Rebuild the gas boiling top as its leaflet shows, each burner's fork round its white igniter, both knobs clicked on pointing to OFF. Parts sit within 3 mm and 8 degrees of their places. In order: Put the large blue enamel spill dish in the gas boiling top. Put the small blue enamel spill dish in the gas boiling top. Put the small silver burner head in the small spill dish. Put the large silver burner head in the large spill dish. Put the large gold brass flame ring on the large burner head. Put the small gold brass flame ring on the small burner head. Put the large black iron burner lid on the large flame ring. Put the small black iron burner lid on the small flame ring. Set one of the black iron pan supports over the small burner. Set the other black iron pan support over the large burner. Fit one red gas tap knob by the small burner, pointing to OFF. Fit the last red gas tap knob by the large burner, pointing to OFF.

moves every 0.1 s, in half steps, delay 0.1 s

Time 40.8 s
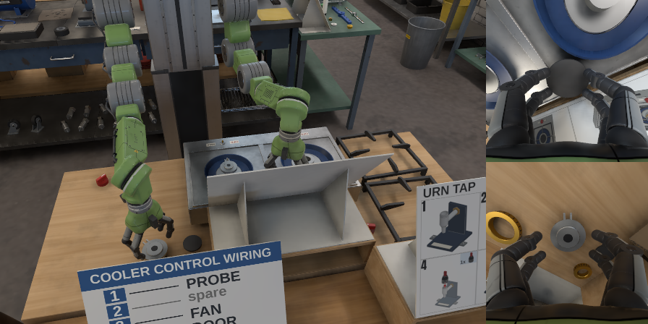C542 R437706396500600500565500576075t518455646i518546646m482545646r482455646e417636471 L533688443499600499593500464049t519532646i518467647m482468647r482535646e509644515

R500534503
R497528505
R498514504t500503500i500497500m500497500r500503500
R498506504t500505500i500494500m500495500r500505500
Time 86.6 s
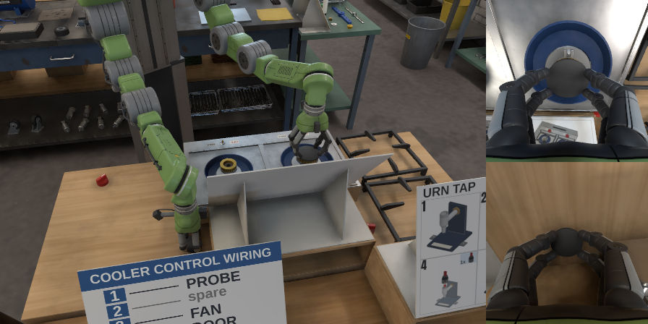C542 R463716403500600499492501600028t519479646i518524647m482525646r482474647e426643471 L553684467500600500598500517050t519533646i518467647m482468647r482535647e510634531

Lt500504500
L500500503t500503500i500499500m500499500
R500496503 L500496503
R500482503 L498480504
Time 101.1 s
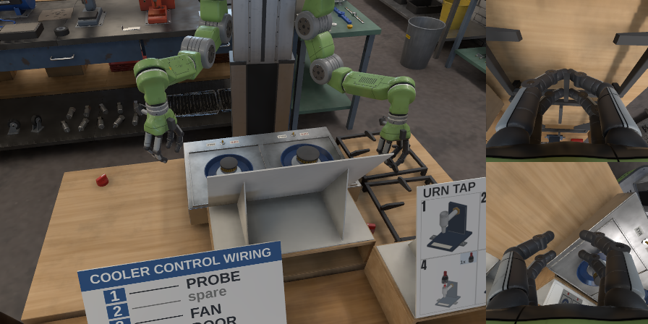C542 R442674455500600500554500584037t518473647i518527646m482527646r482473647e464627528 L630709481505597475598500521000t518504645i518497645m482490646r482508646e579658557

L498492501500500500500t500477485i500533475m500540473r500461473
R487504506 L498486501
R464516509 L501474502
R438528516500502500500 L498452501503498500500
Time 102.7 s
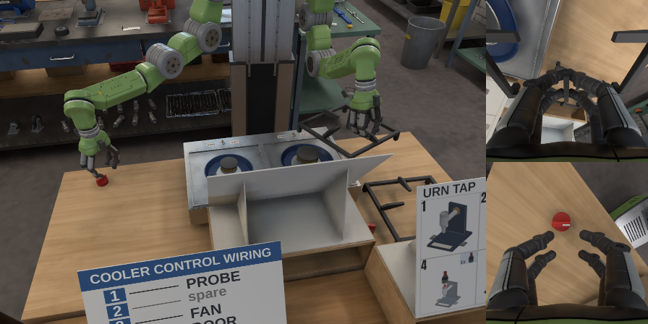C542 R379705469501600500557499582037t518473647i518527646m482527646r482473647e433632522 L594674477518596478579500561000t519503645i518497645m482491645r482508646e573652557

L399480491504464505500
R500498503 L399480491505466506500
L400480489504466507500
L400480489502466506500
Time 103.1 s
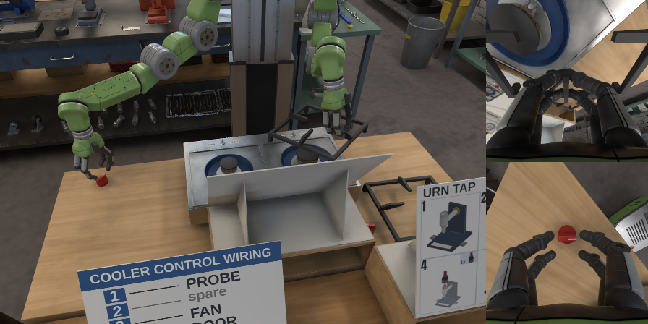C542 R376706470500600500558500582037t518473647i518527646m482527646r482473647e433632522 L574671475523596482562500578000t519503645i518497645m482491645r482508646e571648553

L399478488502466506500
L400480487504464507500
L400482487502464509500
L402490483501466507500
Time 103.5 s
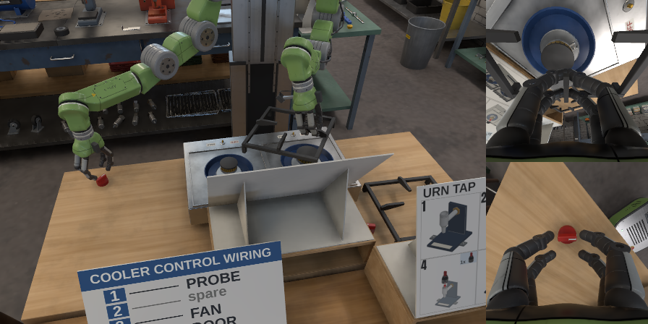C542 R376706470500600500558500582037t518473647i518527646m482527646r482473647e433633522 L552668472527596489539499592000t519503645i518497645m482491645r482508646e564637545

L402498480499466508500
L406508477499466508500
Re496488495 L407518476499466508500
L410522473499468508500
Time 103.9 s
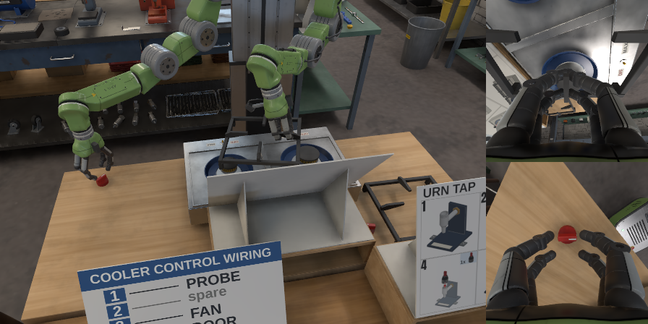C542 R376706469500600500558500582037t518473647i518527646m482527646r482473647e433633522 L531670468529596496513500599000t519503645i518497645m482491645r482508646e552630534

Re497498497 L412522469499468508500e448480444
L423516470498472510500t500477484i500535472r500461472e456476451
Re496494495 L441510476496478511500e467492460
L466500484496486511500e481498477
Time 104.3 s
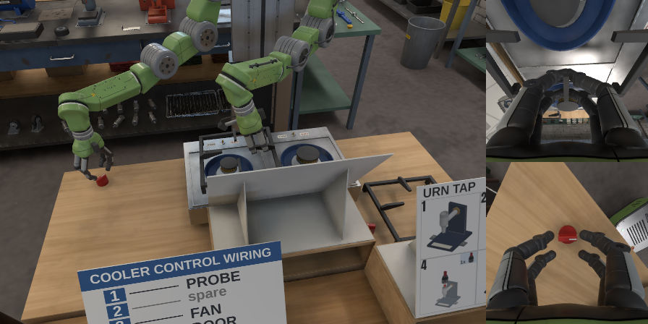C542 R376707469500600500557500582037t518473647i518527646m482527646r482473647e433632522 L510678461530595505487499599000t519503644i518497645m482491645r482508646e537626519

Re496490495 L488490495e497504490
Le503504500
Re495498494
L501490502
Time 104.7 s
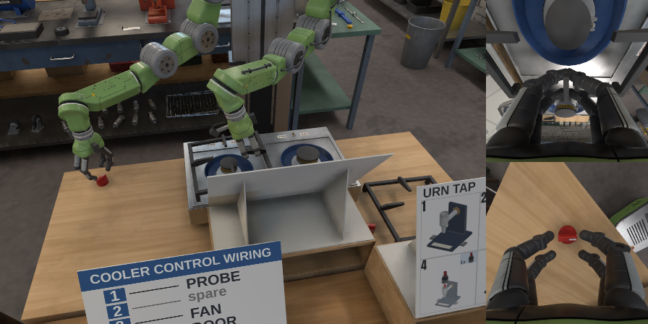C542 R376706469500600500557500582037t518473647i518527646m482527646r482473647e433631522 L507679460528596505482500598000t519503644i518497645m482491645r482508645e537626518

hold
L498490501499502508500
L498492501500504516500
L500502503500504516500
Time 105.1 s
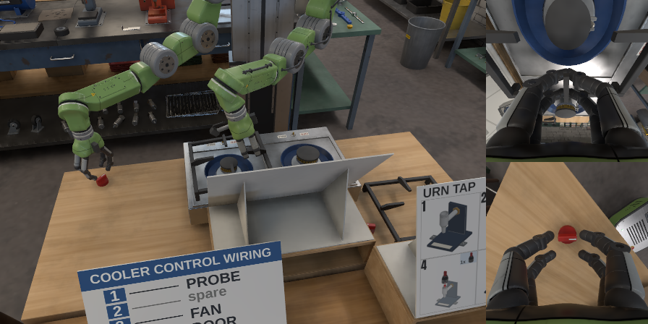C542 R376706469500600500558500582037t518473647i518527646m482527646r482473647e433631522 L507679460527596505483499599000t519503644i518497645m482491645r482508646e537626518

L503514503499502511500
L503520503
L500514503
L500506503
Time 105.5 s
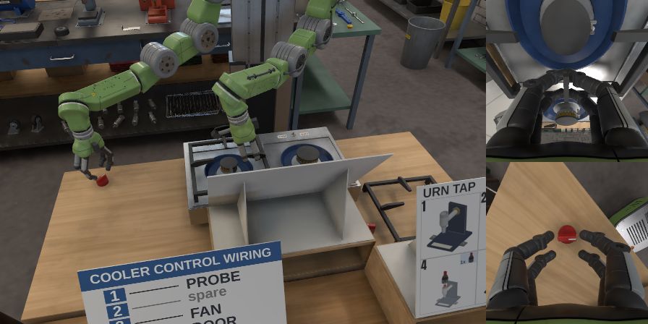C542 R376706470500600500558500582037t518473647i518527646m482527646r482473647e433631522 L507684460523597506485498599000t519503644i518497645m482491645r482508645e538630519

L500504503
L503502503
hold
hold
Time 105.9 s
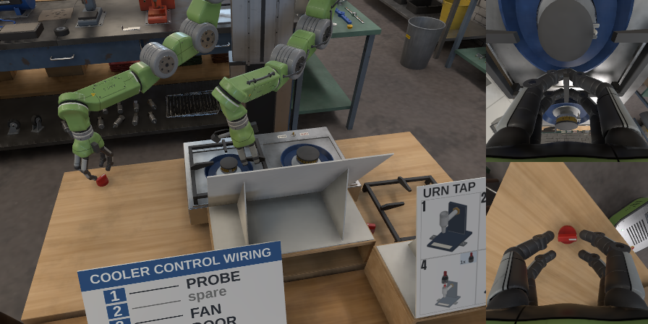C542 R376706470500600500558500582037t518473647i518527646m482527646r482473647e433631522 L506687460523597506485498599000t519503644i518498645m482491645r482508645e538632519

hold
hold
L503500503t500488493i500519489m500522489r500478489
Lt500499500i500501500m500501500r500499500
Lt500501500i500499500m500499500r500500501
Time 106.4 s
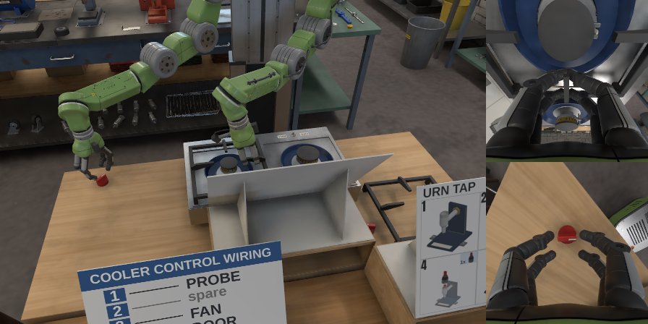C542 R376706470500600500558500582037t518473647i518527646m482527646r482473647e433631522 L506687460523597505485498599000t519504645i518497645m482491645r482508646e538632519

Lt500501500i500499500m500499500r500501500
Lt500501499i500500498m500499499r500501499
Lt500502499i500499499m500499500r500502499
Lt500510500i500488499m500491500r500508499
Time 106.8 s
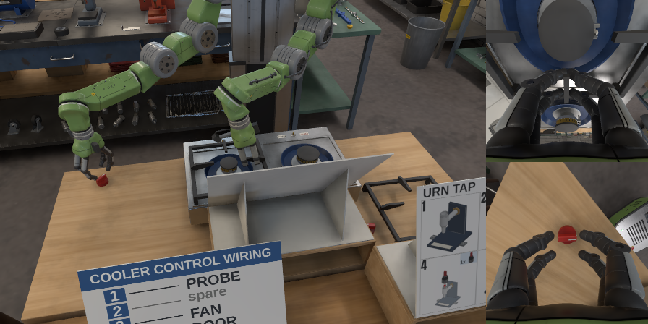C542 R376706470500600500558500582037t518473647i518527646m482527646r482473647e433631522 L506687460521598505485498599000t519507645i518494646m482488646r482511646e539633519

Lt500512501i500483500m500489501r500512500
Lt499511502m500491501r500509501
Li500493501m500497501r500504501
hold
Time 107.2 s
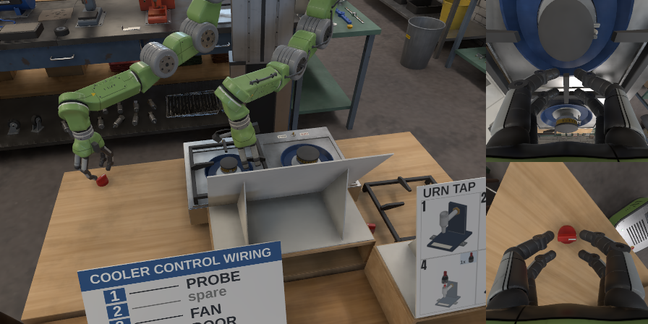C542 R376706470500600500558500582037t518473647i518527646m482527646r482473647e433631522 L506687460520598505485498599023t519518646i518479646m482479646r482521646e539633519

Lt500501500m500501500
R504496502 L501490502t500501500
L501472502
R505496503 L510460502498502501500t500499500i500501500m500502500r500498500
L520456502500506503500t500495499i500507499m500508498r500493498
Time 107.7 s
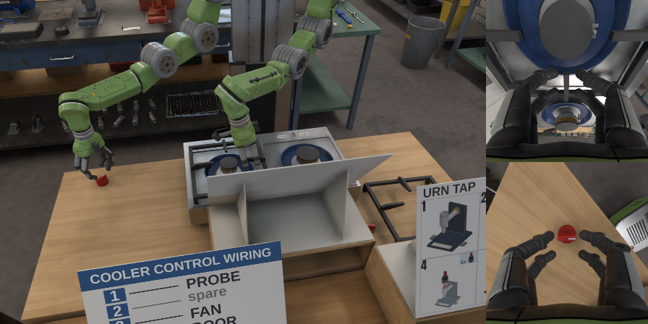C542 R377706470500600500558500582037t518473647i518527646m482527646r482473647e433631522 L506684460520598505485498599025t518520647i518479646m482479647r482521647e539632519

L544464500501516504500t500498499i500502499m500503499r500498499
L578480497499526508500t500501500i500500501m500499500r500501500
L605494498499536511500r500503501
L622502497500542513500i500498501
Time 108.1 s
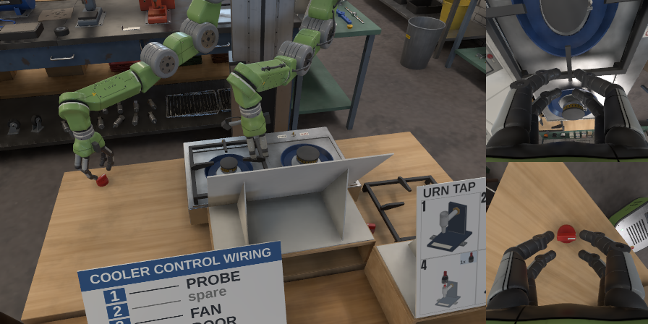C542 R377706470500600500558500582037t518473647i518527646m482527646r482473647e433631522 L516677459516599502497498600019t518518646i518482646m482483646r482517646e546631522

L628506495502544512500
L628506495503544510500e559504521
Re497502497 L627508493505544512500e557498515
Re499508498 L627510493505544512500e553492508
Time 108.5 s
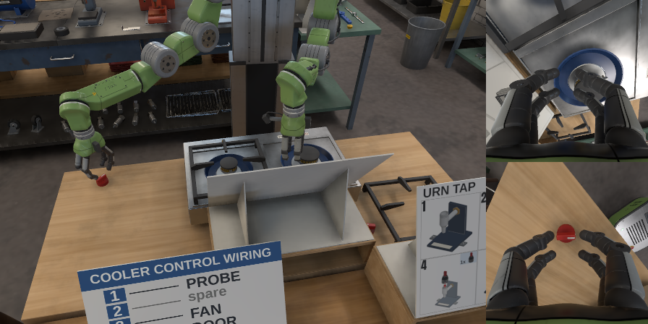C542 R377706470500600500557500582037t518473647i518527646m482527646r482473647e433631522 L543678457506600499530499595023t518519646i518480647m482481646r482519646e561635529

L627516496506544510500
L625520494506544510500
L624528493506542510500
L623530494508542509500
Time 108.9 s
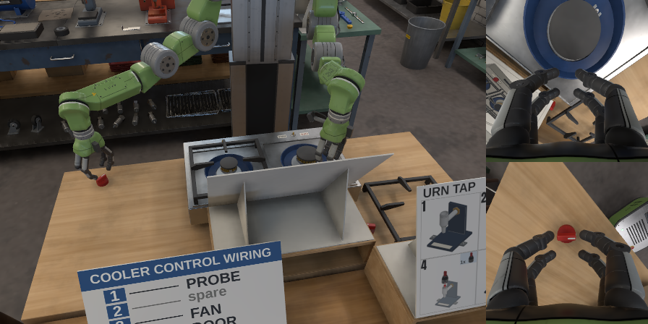C542 R377706470500600500558500582037t518473647i518527646m482527646r482473647e433632522 L570682455497600503560499580023t518519646i518480647m482480646r482519646e572633529

L623530494509544508500
L623530494509544508500
L623530494511542507500
L620530494511542504500
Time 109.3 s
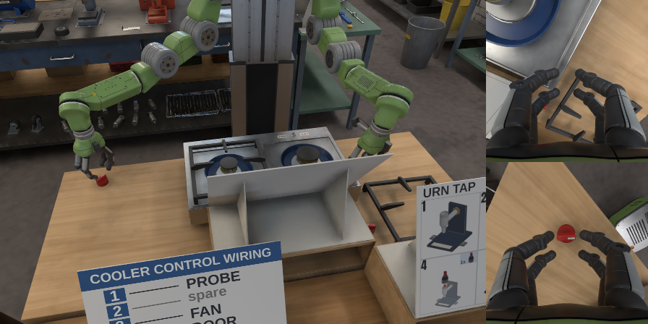C542 R377706470500600500558500582037t518473647i518527646m482527646r482473647e433632522 L600690453490599514585501553023t518519646i518480647m482480646r482519646e587628517

L617528494510542502500
Re499498498 L614528493510542502500e562474438
L599524493507536502500
L571516495506526501500
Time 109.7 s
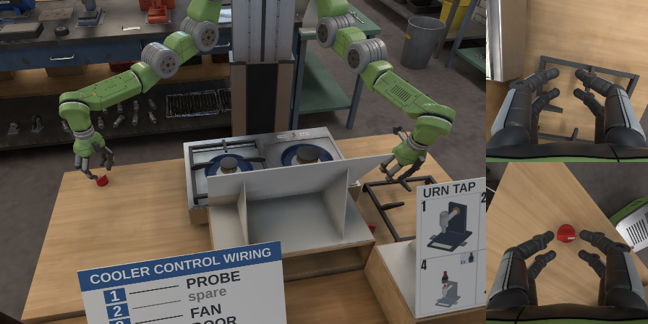C542 R377706470500600500558500582037t518473647i518527646m482527646r482473647e433631522 L623696452492597525596501527023t518519646i518480647m482480646r482519646e598622507

L543506498503516497500
L516502500500506497500
L501498502
hold
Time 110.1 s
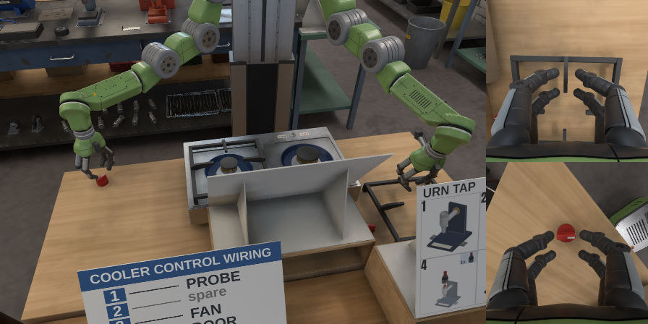C542 R377706470500600500558500582037t518473647i518527646m482527646r482473647e433631522 L634699451495596529599501514023t518519646i518480647m482480646r482519646e604618500

hold
R500518500 L497512503496500498500
R499540498501500502500 L497526503493500498500
R500546500 L497536503496500498500
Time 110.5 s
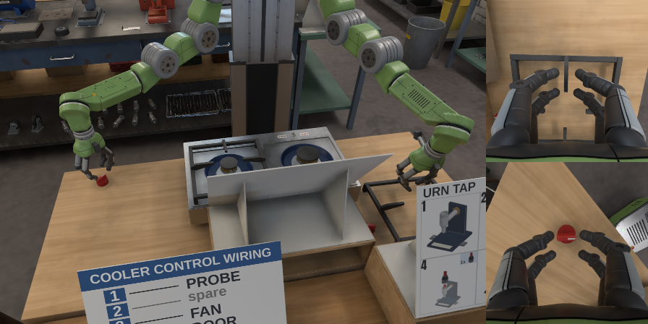C542 R377709470500600500557500582037t518473647i518527646m482527646r482473647e432632521 L633701451496596527599500515023t518519646i518480647m482480646r482519646e603621502

R500542500 L498534501
R500530503 L500526503
R501514504t500503500i500498500m500498500r500503500 L500516503t500498500i500503500m500502500r500498500
R501504502t500505500i500495500m500496500r500505500 L501508504t500496500i500505500m500504500r500496500
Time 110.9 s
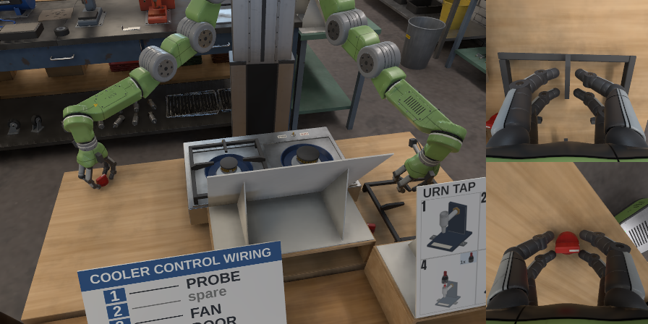C542 R377717469500600501558500582037t518473647i518527646m482527646r482473647e431634520 L633707451496597526599500515023t518519646i518480647m482480646r482519646e604623501

R501502502t500505500r500505500 Lt500496500i500505500m500504500r500496500
Rt500505500i500495500m500496500r500505500 Lt500496500i500505500m500504500r500496500
Rt500505500i500495500m500496500r500505500 Lt500496500i500505500m500504500r500496500
Rt500505500m500496500r500505500 Lt500496500i500505500m500504500r500496500
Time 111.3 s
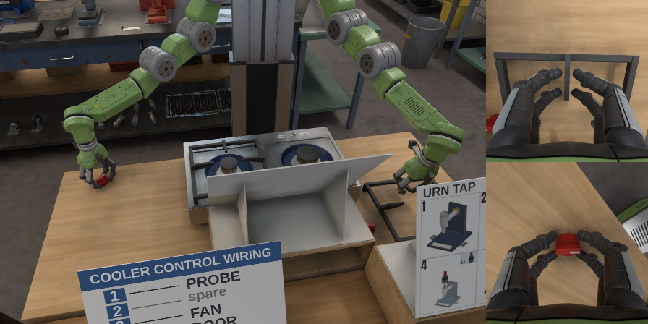C542 R376717469499600500558500582027t518479647i518522646m482523646r482476647e431634520 L633708451496597526599500515014t518515646i518485647m482484646r482515646e604623501

Rt500505500i500495500m500496500r500505500 Lt500496500i500505500m500504500r500495500
Rt500501500i500495500m500496500r500505500 Lt500496500i500506500m500505500r500495500
Ri500500501m500501500r500505500 Lt500496500i500501499r500495500
Rt500502499i500499500m500499500r500501500 Lt500501500m500505500r500495500
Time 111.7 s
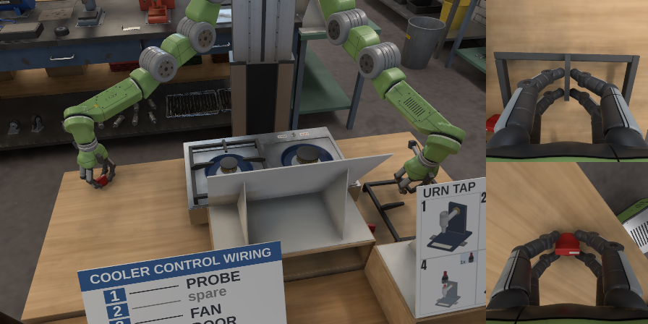C542 R376717469499600500558501582020t518483647i518519647m482520647r482481647e431634520 L633708451496597526599500515006t518511647i518489647m482489646r482510646e604623501

Rt500514495i500483494m500484494r500517494 L500500503m500505500r500499500
Rt500525488i500468483m500467484r500531484 Lt500493497i500511496m500508496r500492496
Rt500530483i500459474m500459475r500540475 Lt500481492i500526487m500522487r500477487
Rt500528484m500461476r500538476 Lt500472484i500538475m500534475r500465475
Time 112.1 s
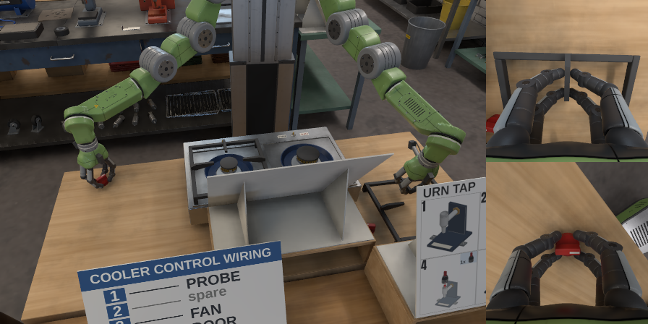C542 R377718469499600500558500582015t519486646i518517646m482518646r482484646e431634520 L633708451496597526599500515005t518511646i518490646m482493647r482508647e604623501

Ri500461476m500462477r500537477 Lt500471482i500540471m500535473r500464473
R501496504 L500490503m500533475r500467475
R498484504 L501478502t500473483i500540472m500533475r500467474
R497468503 L501460502e495504509
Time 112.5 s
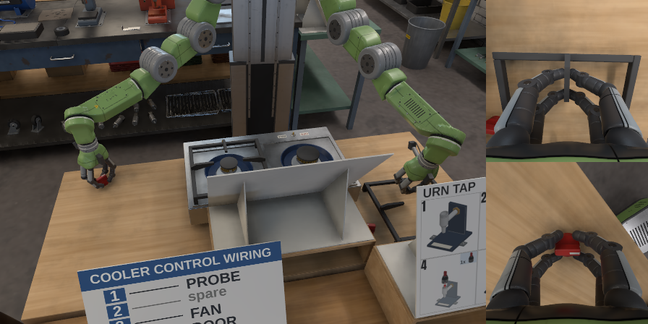C542 R377718469499600500558500582012t520488645i518516645m482517645r482485645e431634521 L633709451496596527599500514001t518508646i518491646m482496644r482503645e604623501

R498460504 L493434504496494498500i500540473r500467475
R498462504 L481412508494490499500
R498476504t498525486 L469400516494484499500
L458398522496478498500
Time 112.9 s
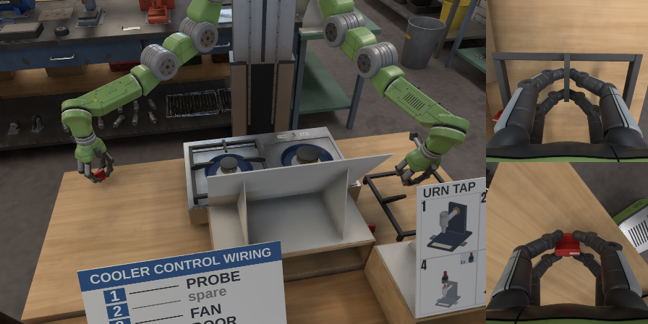C542 R376709469499600500558501582012t520488645i518516645m482517645r482485645e432632522 L630695453495596527598500520001t519508645i518491645m482497645r482503645e600622507

L444408526495474497500
L432426531494468499500
L420448538496460501500
L412462542496456498500
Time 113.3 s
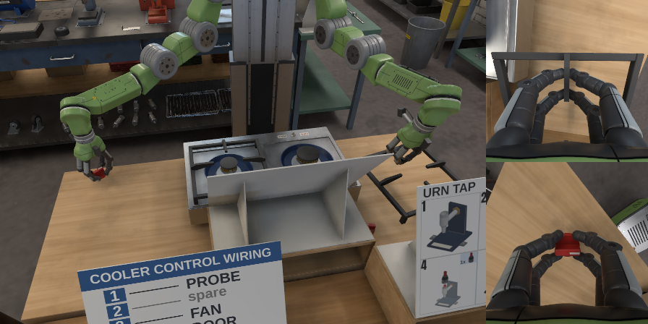C542 R376709469499600500558500582012t520488645i518516645m482517645r482485645e432632521 L619681458491596525593499537001t519508645i518491645m482497645r482502645e595621514

L407472544496452498500
L404472541497452500500
L403472537497452500500
Ri501461476m501462477r501538477 L401472531497452497500e459502557
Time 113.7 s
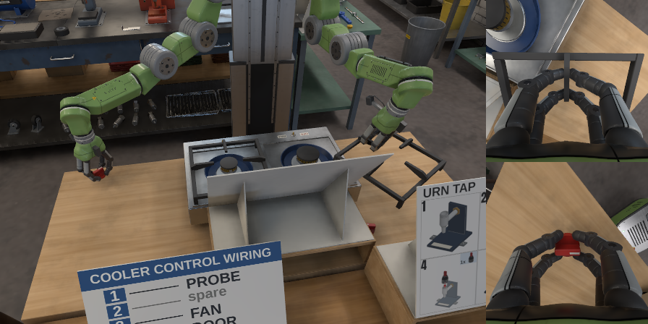C542 R376709469499600500558500582012t520488645i518516645m482517645r482485645e432632521 L599676467483596520574499567001t519508645i518491645m482496645r482503645e585624528

Ri501461476m501462477r501538477 L398478525497450497500e461512553
Ri501461476m501462477r501538477 L397486520496450498500t499474484m500534473r500466472
Ri501461477m501462477r501538477 L398494512497452497500
Ri501461477m501462477r501538477 L396498503497452497500
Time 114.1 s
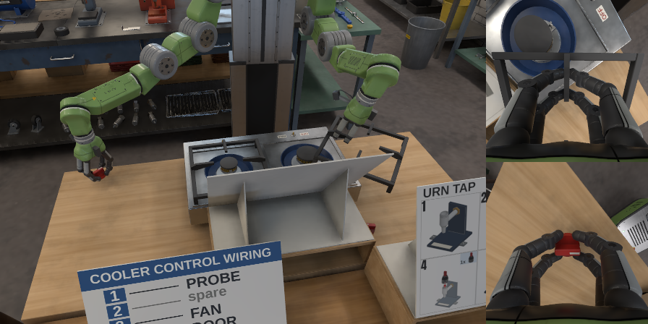C542 R376710469499600500558500582012t520488645i518516645m482517645r482485645e432632521 L577673473476596513545499589001t519508645i518491646m482497645r482503645e577629540

Ri502462477m502462477r502538477 L397504495497452497500e473538515
Rt497525487i502462477m502462477r502538477 L399496485497452497500t500473484m500532475r500467474
Ri502461477m502462477r502538477 L401498475497454497500
Ri502461476m502462476r502538476e499496498 L409504469496458495500e473530481
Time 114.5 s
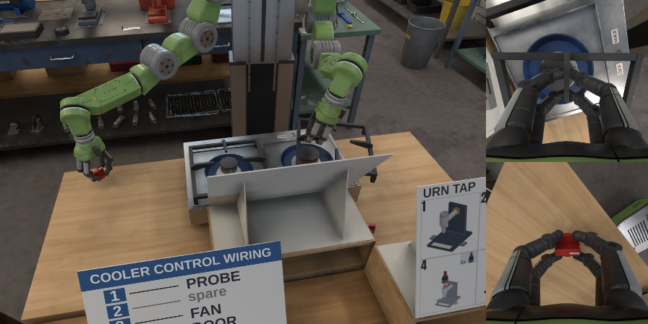C542 R376710469499600500558500582012t520487645i518516645m482517645r482485645e432632521 L551675471473596503505498600001t519508645i518491646m482497645r482502645e571642541

Rt498525486i502461476m502462477r502537477 L426508473497468497500
Ri502461476m502462477r502538477 L448502478497476497500
Ri502461476m502462477r502538477 L474494488
Ri502461476m502462477r502538477
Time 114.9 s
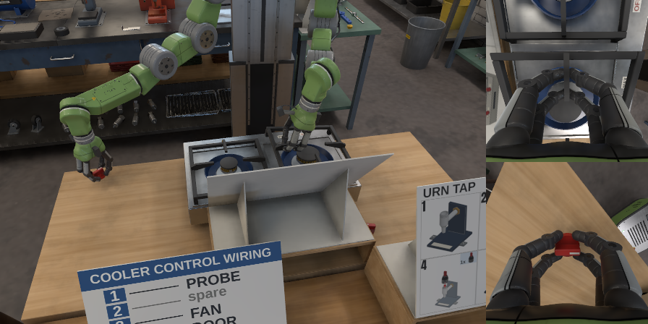C542 R376710469499600500558500582012t519487645i518516645m482517645r482485645e432632521 L537679465473596497484498599001t519508645i518491646m482497645r482503646e567645539

Ri502462476m502462477r502538477 L503490503499498496500
Ri502462476m502462477r502538477
Ri502461476m502462477r502538477 L503492503499500493500
Ri502461476m502462477r502538477 L500492503501502492500
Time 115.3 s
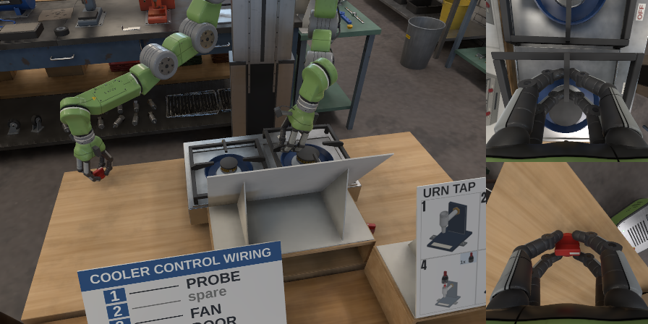C542 R376710469499600500558500582012t519487645i518516645m482517645r482485645e432632521 L536678465473596496482499598001t519507645i518491646m482497645r482502645e567646539

Ri502461476m502462477r502538477
Ri502462476m502462476r502538476 L501492502501500492500
Ri502462476m502462476r502538476
Ri502461476m502462477r502538477
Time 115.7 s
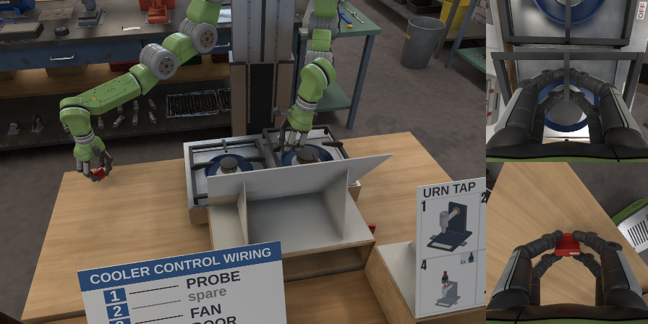C542 R376710469499600500558500582012t519487645i518516645m482517645r482485645e432632521 L536678465475597496483500599001t519508645i518491646m482497645r482503645e567645538

Ri502461476m502462477r502538477
Ri503461476m503462476r503538476
R501496504i503462476m503462476r503538476
Ri503462476m503462476r503538476
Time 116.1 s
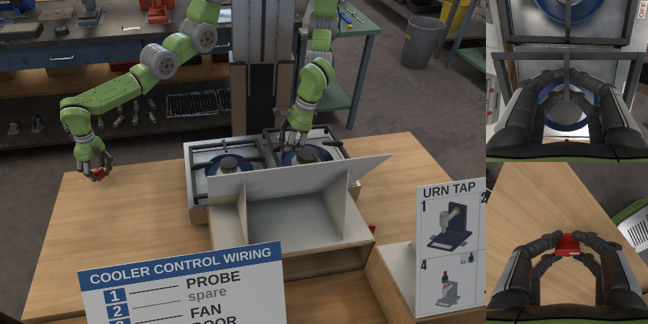C542 R376710469499600500558500582012t519487645i518516645m482517645r482485645e432632521 L536678465475597496483500598001t519508645i518491646m482497645r482503645e567645538

Rt497525486i503461476m503462476r503538476
Ri503461476m503462477r503538477
Ri503461476m503462477r503538477
Ri503461476m503462477r503538477
Ri503461476m503462477r503538477 L504492505499502490500
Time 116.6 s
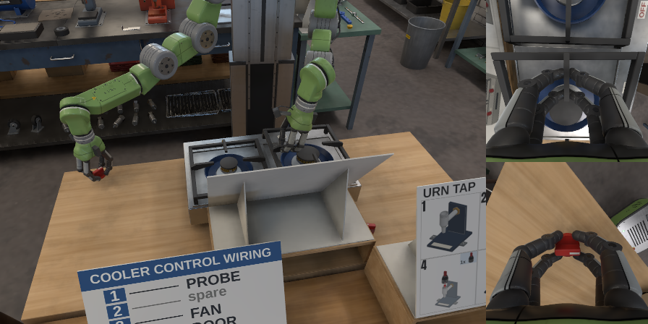C542 R376709469499600500558500582012t519487645i518516645m482517645r482485645e432632521 L536678465475597496483500598001t519508645i518491646m482497645r482503645e567645538

Ri503461476m503462477r503538477 L504494505499504483500
Ri503461476m503462477r503538477 L503504503497504481500
Ri503461476m503462477r503538477 L501518504
Ri503461476m503462477r503538477 L501524504
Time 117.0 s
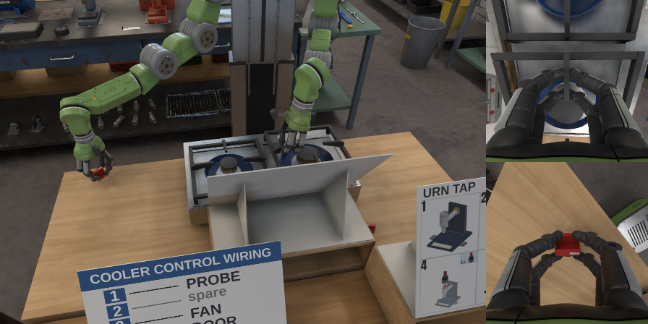C542 R376709469499600500558500582012t519487645i518516645m482517645r482485645e432632521 L536681465482598495485503599001t519508645i518491646m482497645r482503646e566645539

Ri503461476m503462477r503538477 L503516503
Ri503461476m503462477r503538477 L504510502
Ri503461476m503462477r503538477 L503508503
Ri503461476m503462477r503538477 L501504504
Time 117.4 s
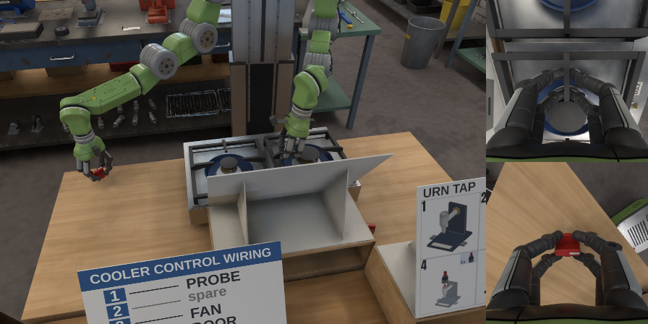C542 R376709469499600500558500582012t519487645i518516645m482517645r482485645e432632521 L536686465481598495485503599001t520508645i518491646m482497645r482503646e566648540

Ri503461476m503462477r503538477
Ri503461476m503462477r503538477 L503496503
Ri503461476m503462477r503538477
Rt498525487i503461476m503462477r503538477 L503496503
Ri503461476m503462477r503538477 L503504503500500500500t499486493i500523489m500519489r500481488
Ri503461476m503462477r503538477 Lt501500500i500501500m500501500r500499500
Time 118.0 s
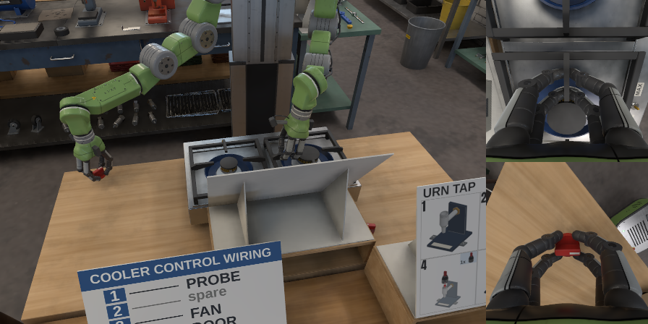C542 R376710469499600500558500582012t519487645i518516645m482517645r482485645e432632521 L536686465482598494485503599001t520508645i518491646m482497645r482503646e566648540

Ri503461476m503462477r503538477 Lt500501500i500499500m500499500r500500499
Ri503461476m503462477r503538477 Lt500501500i500499500m500498500r500502500
Ri503461476m503462477r503538477 Lt500502500i500499500m500498500r500502500
Ri503461476m503462477r503538477 Lt500502500i500498500m500497500r500503500
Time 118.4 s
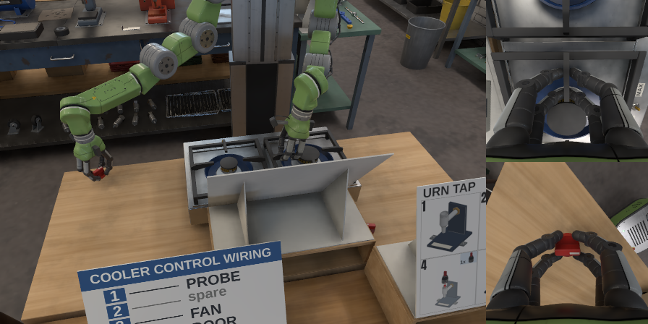C542 R376709469499600500558500582012t519487646i518516645m482517645r482485645e432632521 L536687465481598494485503599006t520510646i518488647m482495646r482505646e566648540

Ri503461476m504462477r504538477 L501500504500500500500t499510500i500492499m500488500r500512500
Ri504461475m504462476r504538476 Lt499511501i500490500m500487501r500513501
Ri504461475m504462476r504538476 Lt499507501i500493500r500512501
Ri504461476m504462477r504538477 L501498502m500494501
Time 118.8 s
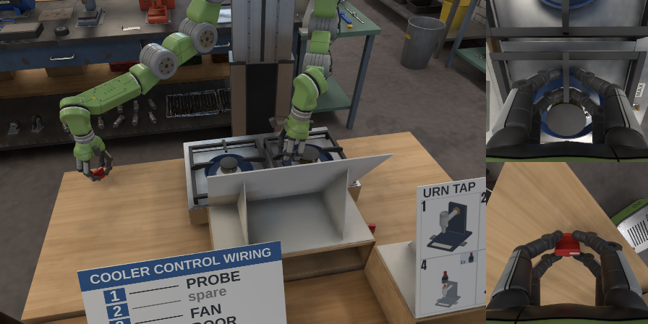C542 R376709469499600500558500582012t519487646i518516645m482517645r482485645e432632521 L536687465481598494485503599020t519518646i518482646m482486646r482514646e566649540

R516492500500502500500i504462476m504462476r504538476 L503490500m500497500e499490496
R540482498t497525487i504461476m504462477r504538477e526510509 L503474500e499484496
R570470494500504500500i504461475m504462476r504538476 L506460501500502500500t500505500i500495500m500494500r500506500
R600460492500506500500i504461475m504461476r504538476 L514458501500506500500t500507500i500494500m500493500r500507500
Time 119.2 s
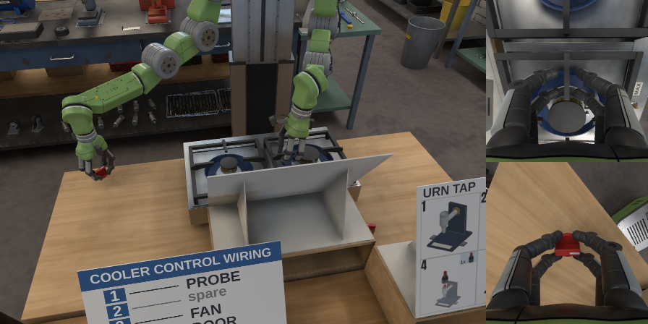C542 R380708469499600500558500581012t519487646i518516645m482517645r482485645e435633522 L536685465482598494485503599025t519520647i518479646m482480646r482520647e566647540

R616452489500506500500i504461475m504461476r504538476 L528464500500516500500t500506500
R622452487502506499500i504461475m504461476r504538476 L550478497500530497500
R621452485500506497500i504461475m504461476r504538476 L566488495501542494500
R621452485500506497500i504461475m504461476r504538476 L579494492501550494500
